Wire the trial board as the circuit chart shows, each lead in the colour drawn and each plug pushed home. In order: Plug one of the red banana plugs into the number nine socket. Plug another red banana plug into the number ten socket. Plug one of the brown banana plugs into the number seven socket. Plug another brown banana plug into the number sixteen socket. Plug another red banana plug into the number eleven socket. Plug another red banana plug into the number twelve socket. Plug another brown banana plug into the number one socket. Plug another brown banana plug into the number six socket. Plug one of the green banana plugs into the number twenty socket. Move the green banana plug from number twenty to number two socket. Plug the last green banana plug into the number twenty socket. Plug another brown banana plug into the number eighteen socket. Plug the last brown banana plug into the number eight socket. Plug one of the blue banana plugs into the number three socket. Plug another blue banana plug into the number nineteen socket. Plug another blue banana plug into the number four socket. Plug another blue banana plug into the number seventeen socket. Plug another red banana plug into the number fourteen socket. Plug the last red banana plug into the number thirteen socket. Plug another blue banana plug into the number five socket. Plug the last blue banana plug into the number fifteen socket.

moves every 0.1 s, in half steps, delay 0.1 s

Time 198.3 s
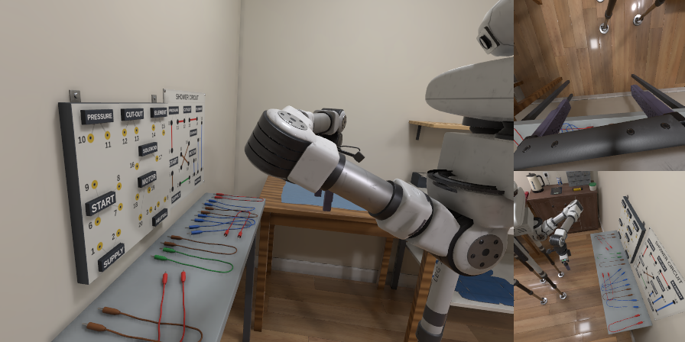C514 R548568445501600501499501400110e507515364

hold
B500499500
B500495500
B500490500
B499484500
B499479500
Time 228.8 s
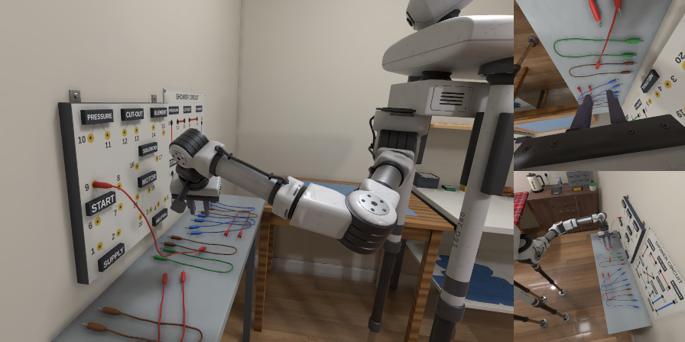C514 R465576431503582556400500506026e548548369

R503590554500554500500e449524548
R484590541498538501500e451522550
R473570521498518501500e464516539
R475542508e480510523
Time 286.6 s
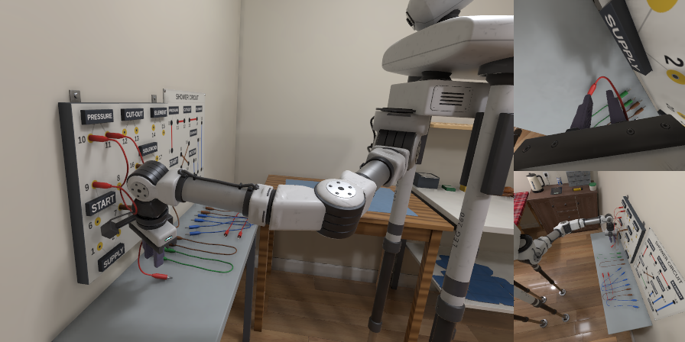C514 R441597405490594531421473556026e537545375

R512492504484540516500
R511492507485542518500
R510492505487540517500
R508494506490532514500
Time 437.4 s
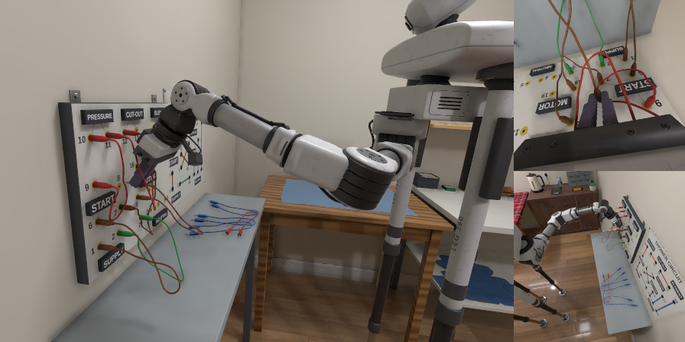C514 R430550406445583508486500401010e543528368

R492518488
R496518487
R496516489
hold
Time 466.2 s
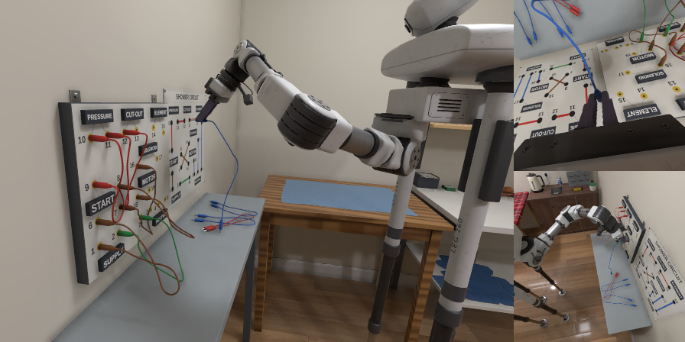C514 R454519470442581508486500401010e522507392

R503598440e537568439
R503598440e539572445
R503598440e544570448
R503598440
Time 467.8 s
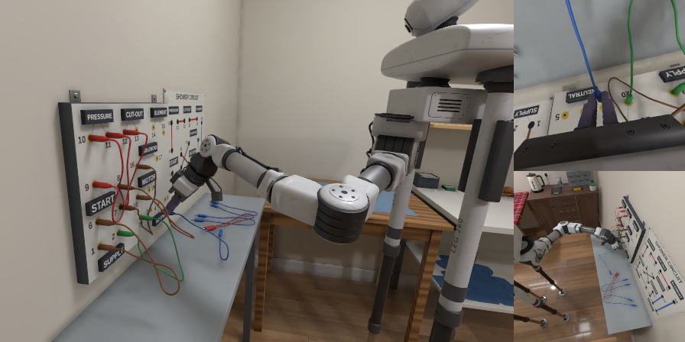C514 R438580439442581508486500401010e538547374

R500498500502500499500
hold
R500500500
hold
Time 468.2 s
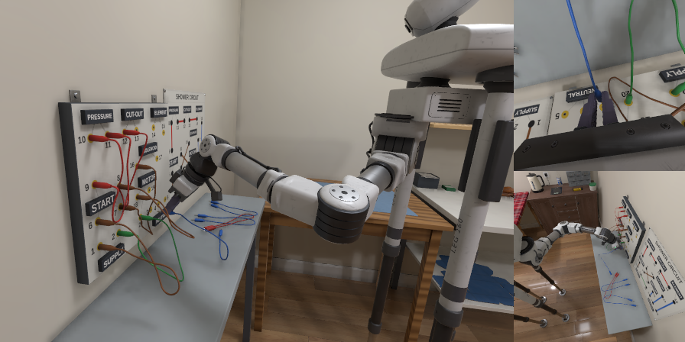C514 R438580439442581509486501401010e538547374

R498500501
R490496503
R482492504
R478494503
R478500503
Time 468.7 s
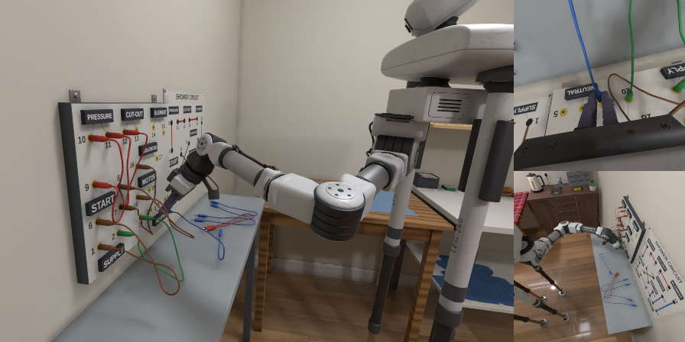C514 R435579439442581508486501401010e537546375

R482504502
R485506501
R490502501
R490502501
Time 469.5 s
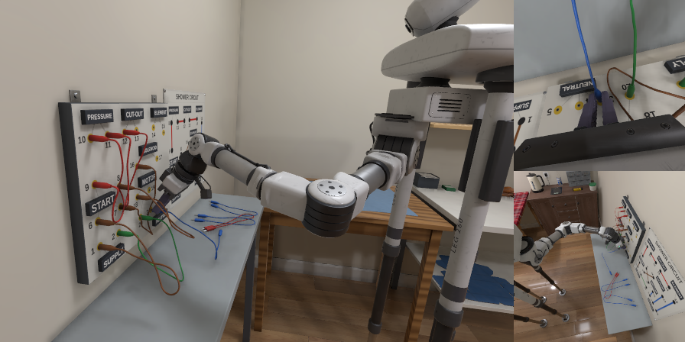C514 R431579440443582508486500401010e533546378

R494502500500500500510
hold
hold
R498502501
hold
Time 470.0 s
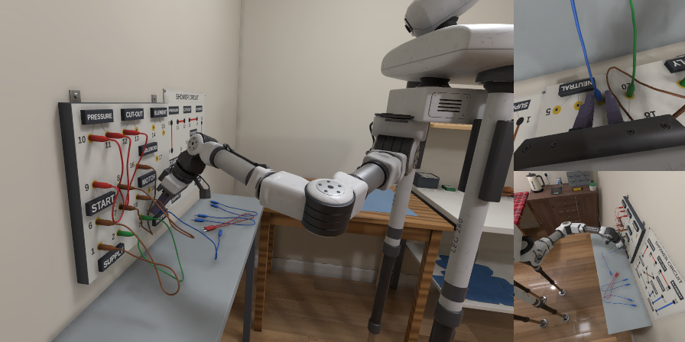C514 R430579440443582508486500401020e533546378

hold
hold
hold
R508498499
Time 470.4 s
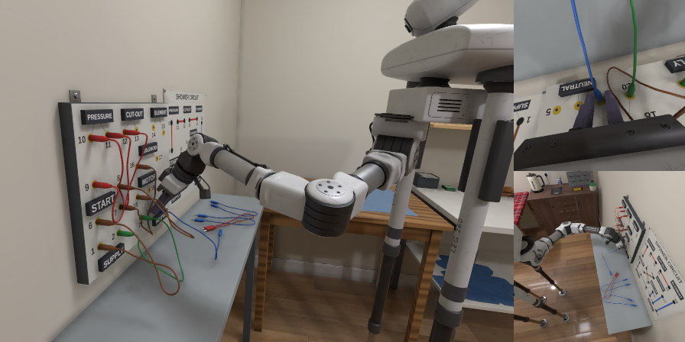C514 R430579440443582508486500401020e533546378

R514496498498500501479
hold
R502500499500500500500
hold
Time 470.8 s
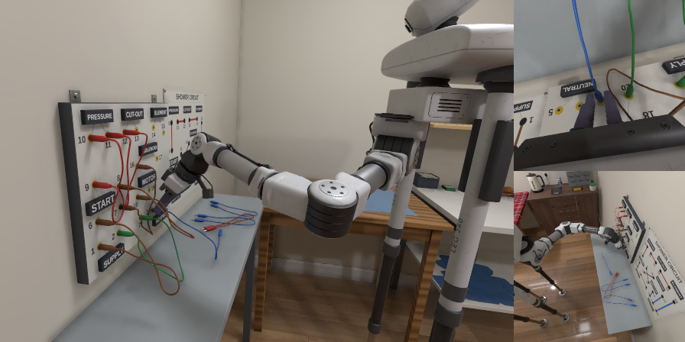C514 R432579440442581508486500401012e534546377

hold
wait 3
R494500502e496492501
R486500502501500502500
R480500502502500506500
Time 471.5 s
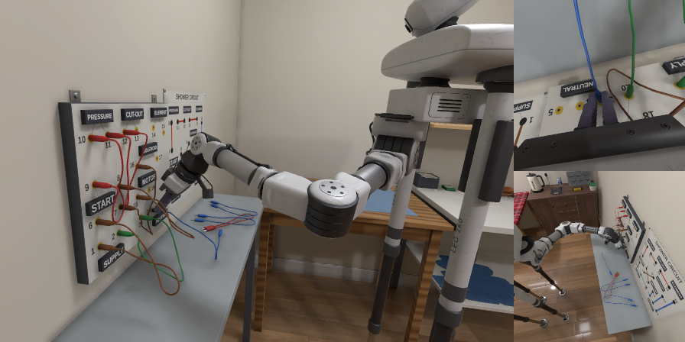C514 R432579440443582508486500401010e534545377

R476502504501500510500
R472500503501500508500
R474500504501500502500
R478500503501500504500
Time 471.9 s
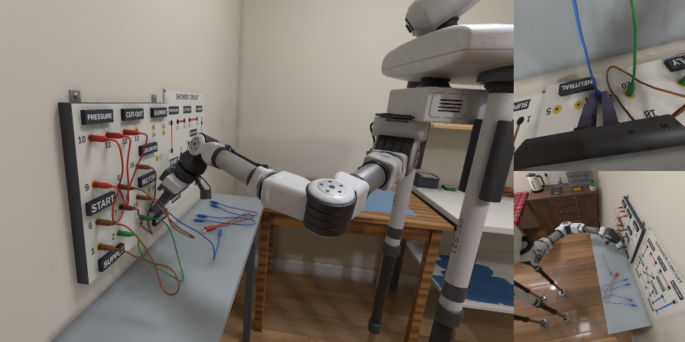C514 R430579440441581508486500401011e533546378

R482502502501500510500
hold
hold
R488502502501500502500
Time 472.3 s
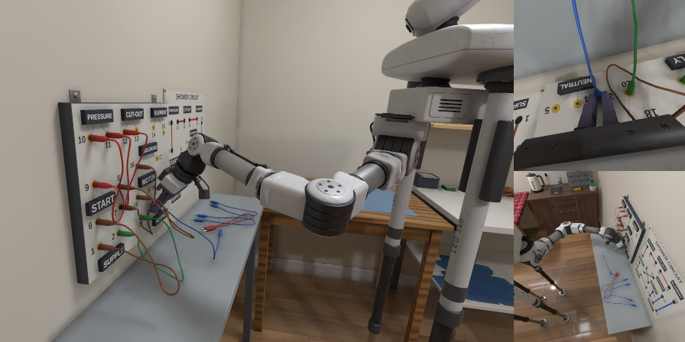C514 R429579440441580508486500401010e533546378

R492502501
R498500501500500500500
R502500499499500498500
R504500501
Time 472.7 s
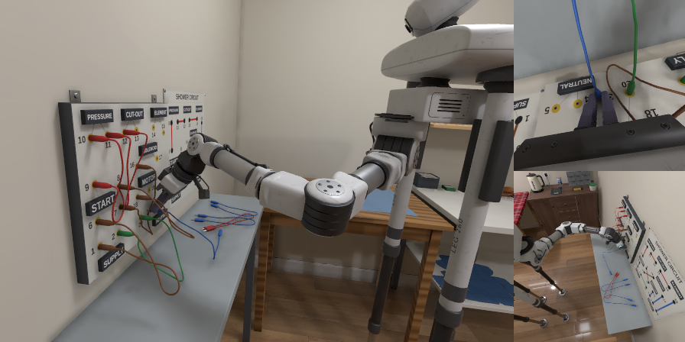C514 R429579440441580508486500401010e533546378

hold
hold
R504500499501500497515
hold
hold
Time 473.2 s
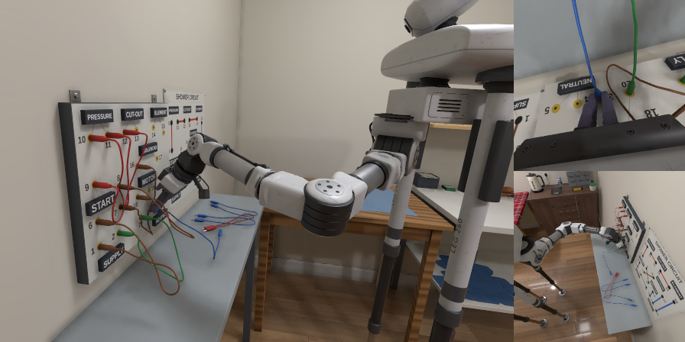C514 R429579440441581508486500401010e533546378

hold
hold
hold
R512486498
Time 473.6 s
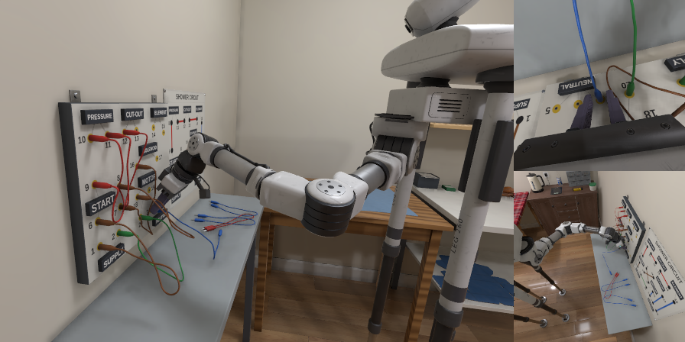C514 R430579440442581508486500401025e533546378

R535462497e517478480
R566454491e536476463
R598468485e558492452
R616484481e572506449
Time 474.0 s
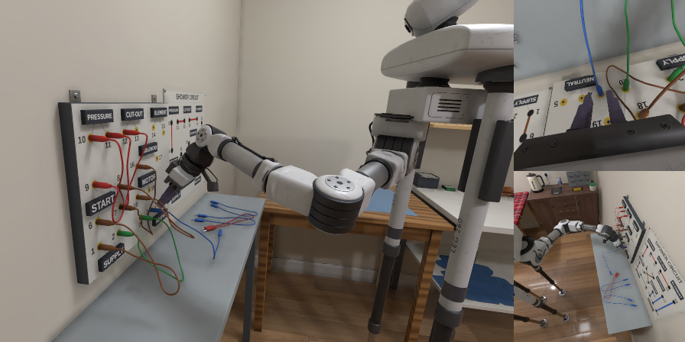C514 R437572439442581508486500401025e537542374

R623494483e579510451
R624500487499506498500e582514456
R626504492499512498500e588516461
R613514509499528498500e586520468
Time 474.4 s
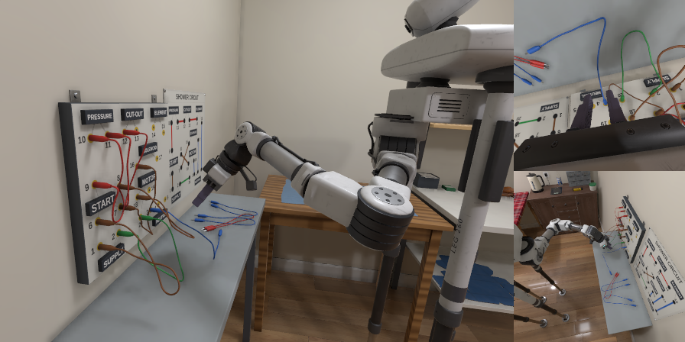C514 R463569436441581509485500401025e554544363

R592528535499550498500
R567538556499566498500
R546542565501572497500
R538542565501572497500
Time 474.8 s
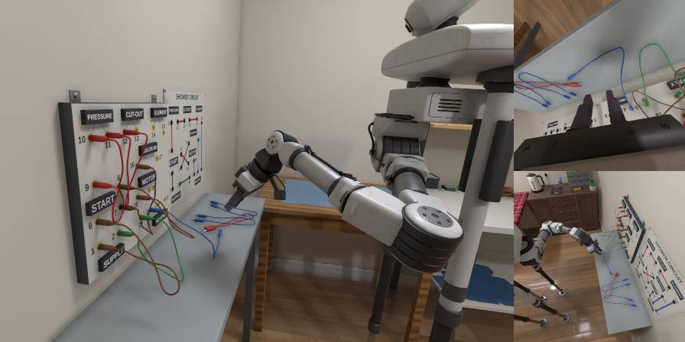C514 R483574442447581527453499412025e570550359

R536542564499572498500e486514509
R538540563499572498500e476510510
R536540560499572498500e467514515
R522544560500570500500e447518526
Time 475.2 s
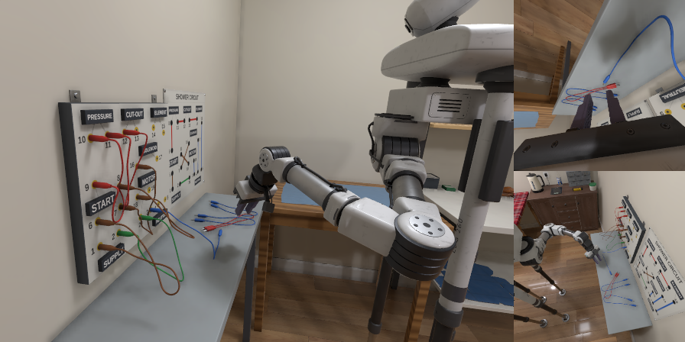C514 R492583457470581550414500449025e568554360

R492548559500568500500e424516538
R454548551500552500500e411514548
R413540537500528500500e411508555
R402530522e428504549
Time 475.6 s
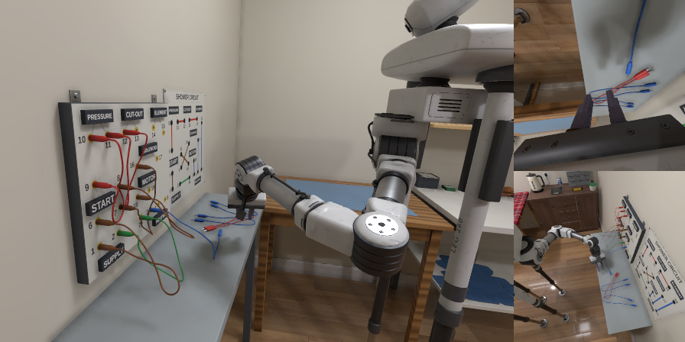C514 R490593469497581558400500494025e552558368

R420520512e449500538
R447512507e470498523
R473504502e487500511
R491500499501500502500
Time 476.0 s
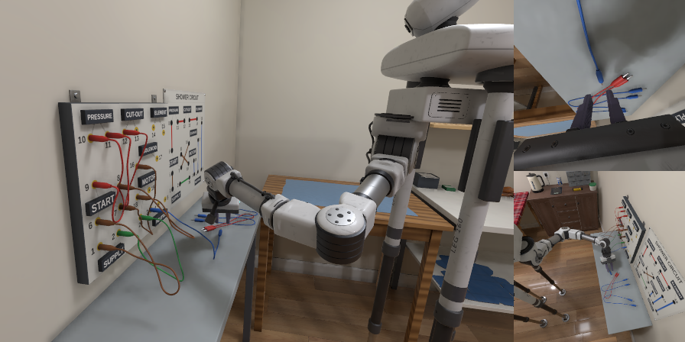C514 R473599473500581558400501498025e540558377

hold
hold
hold
R501524497507500502500
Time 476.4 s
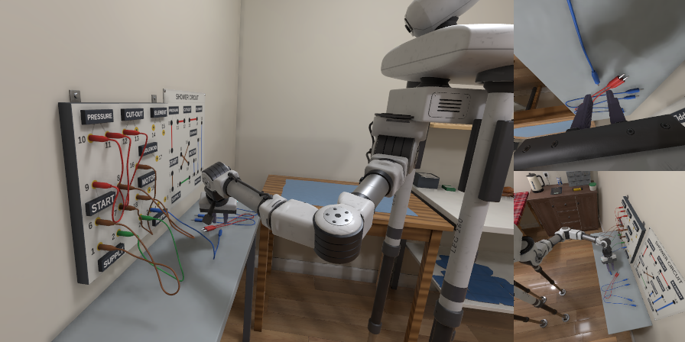C514 R472599473499581558400500499025e539559377

R501548497513500502500
R501552497511500501500
R502540499506500500500
R500522500502500499500e504508501
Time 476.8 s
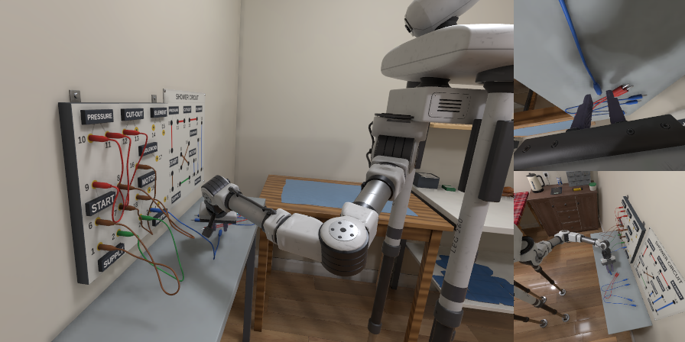C514 R473607472499577563400499499025e544566377

hold
hold
R500500500500500500474
hold
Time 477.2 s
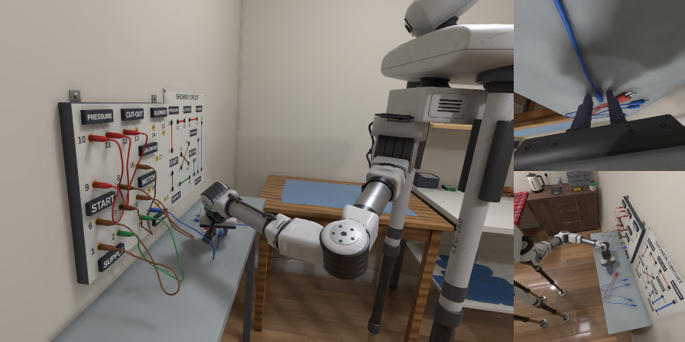C514 R473609472499577564400500499025e544567378

hold
hold
hold
hold
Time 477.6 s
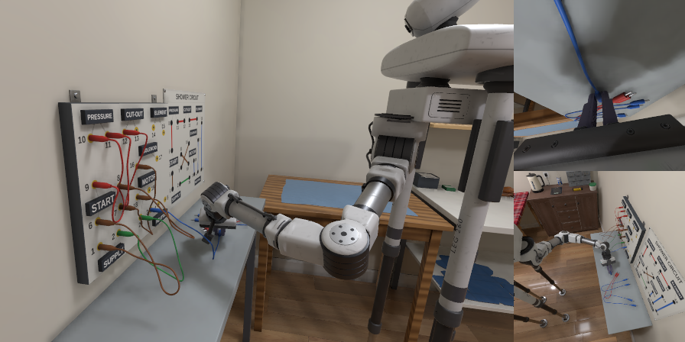C514 R473609472499577564400500499010e544567378

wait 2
R500468500
R500432500
R503410501e484454489
R507406502500496500500e491452484
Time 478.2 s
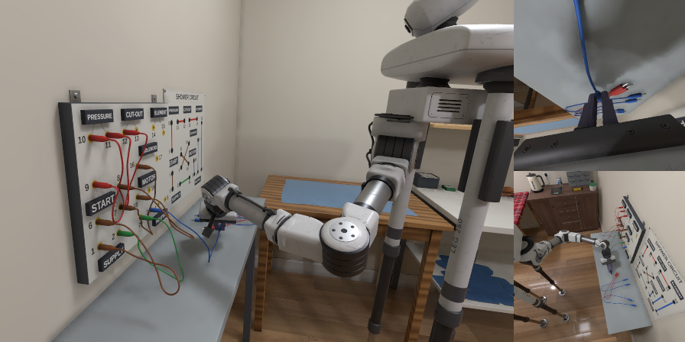C514 R473602472499577564400499499010e543564377

R534418495500482500500e523464467
R561432488500464500500
R564448477500448500500
R545458464499436498500
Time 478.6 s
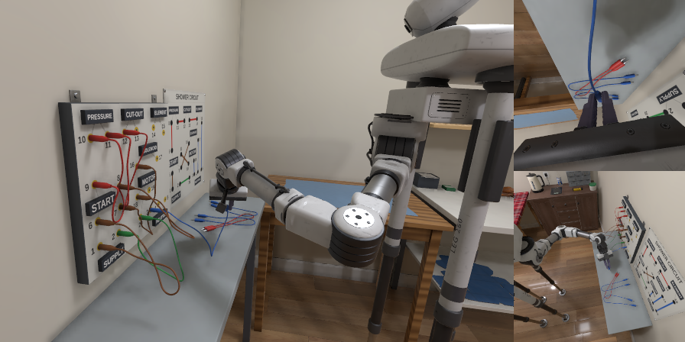C514 R479584471489577563401499484010e548556370

R495464447501430497500
R447464433500428500500
R419464427500430500500e498466492
R412464424500428500500e483462499
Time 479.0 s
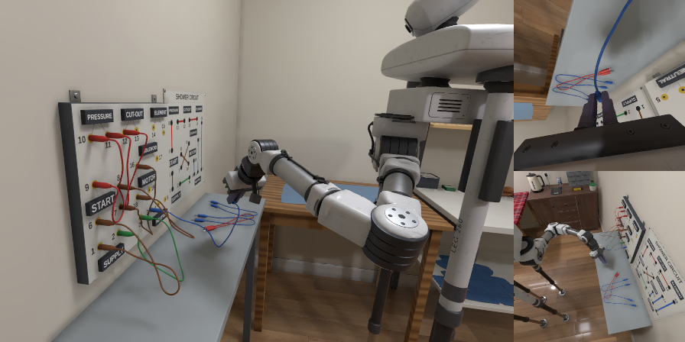C514 R480575460460577550422499438010e559551363

R411462422500428500500e472462505
R408464425500430500500e458464514
R399468436500440500500e443464525
R395474455498452501500e433470534
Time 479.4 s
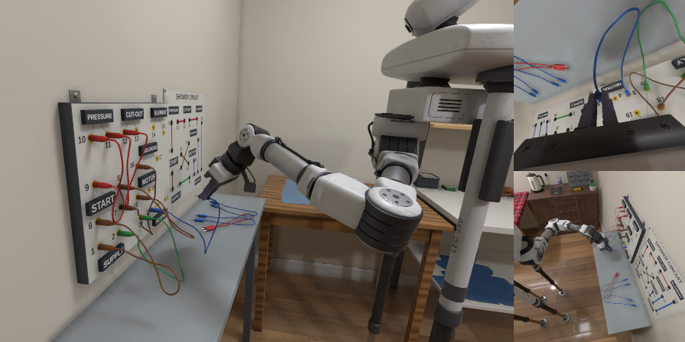C514 R460567443441577523464500407010e553543363

R409484479498472501500e442480534
R434494498501490502500e457490529
R463500504e478496516
R484500503500500500500
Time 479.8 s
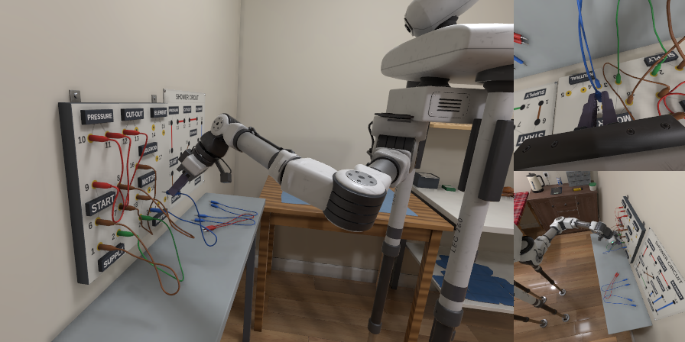C514 R441564437437578509486500401010e541538370

R494500502
hold
R500502500
hold
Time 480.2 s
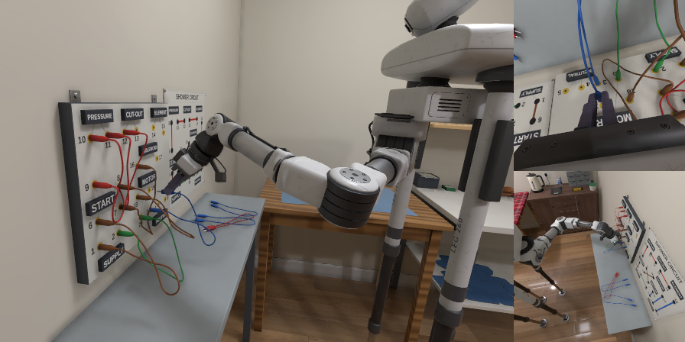C514 R439564437437578508486500401010e540538371

hold
hold
R490498501
R480494502
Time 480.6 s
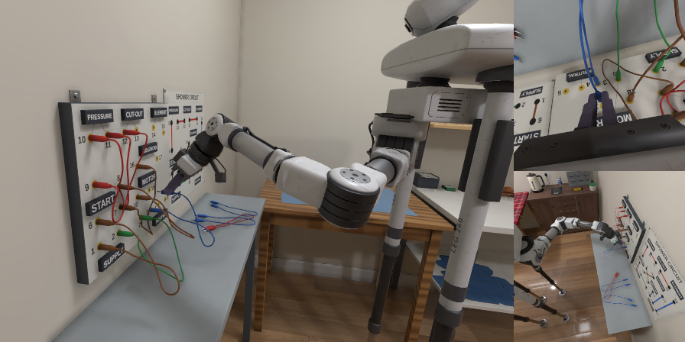C514 R439564437437578509486500401010e540538371

R476496504
R478500503
R482504502
R485506501
